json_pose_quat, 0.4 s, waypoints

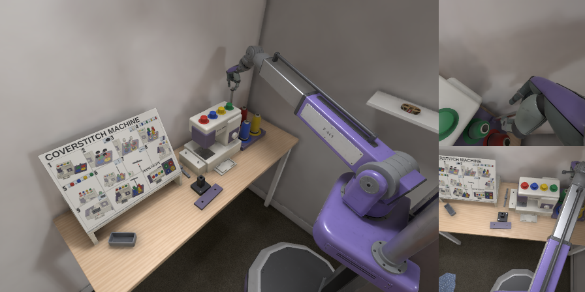R 809 -276 338, -5 -4 -100, 99 -14 -4, 13, tips 15 25 122, 15 70 123, 7 36 87, -9 31 78, -18 32 70. Base. Camera 203 705 921, 41 -63 -66, -79 -61 8
{"arm": {"position": [0.809, -0.276, 0.338], "rotation": [0.000, -0.753, -0.657, 0.031], "gripper": 0.013, "thumb": [0.015, 0.025, 0.122], "index": [0.015, 0.070, 0.123], "middle": [0.007, 0.036, 0.087], "ring": [-0.009, 0.031, 0.078], "little": [-0.018, 0.032, 0.070]}, "base": [0.000, 0.000, 0.000]}

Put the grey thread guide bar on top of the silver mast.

{"arm": {"position": [0.756, -0.112, 0.339], "rotation": [-0.040, -0.736, -0.673, 0.057], "thumb": [0.015, 0.024, 0.122], "ring": [-0.009, 0.031, 0.077], "little": [-0.018, 0.033, 0.070]}}
